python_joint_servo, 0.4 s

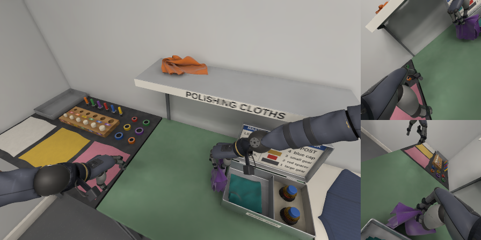R joints 104 40 -145 104 -52 9 136, 481 -154 131, 0 -1 -100, 38 92 0, 0, tips 15 34 124, 24 47 125, 5 47 125, -10 43 56, -22 42 51. L joints 90 77 -124 132 25 -36 62, 415 242 173, 8 -4 -100, -90 43 -9, 71, tips 15 -4 124, 24 -90 125, 6 -90 125, -10 -40 66, -21 -39 59. Torso joints 804. Head 0 43. Camera 133 0 721, 73 0 -68, 0 -100 0
right.servo_j([1.816, 0.691, -2.526, 1.819, -0.915, 0.151, 2.379])
right.gripper.move(0.000)
right.move_thumb(0.015, 0.034, 0.124)
right.move_index(0.024, 0.047, 0.125)
right.move_middle(0.005, 0.047, 0.125)
right.move_ring(-0.010, 0.043, 0.056)
right.move_little(-0.022, 0.042, 0.051)
left.servo_j([1.576, 1.345, -2.167, 2.312, 0.444, -0.635, 1.084])
left.gripper.move(0.071)
left.move_thumb(0.015, -0.004, 0.124)
left.move_index(0.024, -0.090, 0.125)
left.move_middle(0.006, -0.090, 0.125)
left.move_ring(-0.010, -0.040, 0.066)
left.move_little(-0.021, -0.039, 0.059)
torso.move(0.804)
head.move(0.000, 0.750)

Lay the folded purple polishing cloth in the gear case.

right.servo_j([1.765, 0.834, -2.476, 1.831, -0.955, 0.210, 2.295])
right.move_thumb(0.018, 0.061, 0.113)
right.move_index(0.019, 0.034, 0.119)
right.move_middle(0.005, 0.035, 0.117)
right.move_ring(-0.010, 0.043, 0.055)
right.move_little(-0.021, 0.042, 0.051)
left.servo_j([1.573, 1.344, -2.167, 2.310, 0.440, -0.634, 1.087])
left.move_thumb(0.015, -0.004, 0.125)
left.move_ring(-0.010, -0.041, 0.066)
torso.move(0.805)
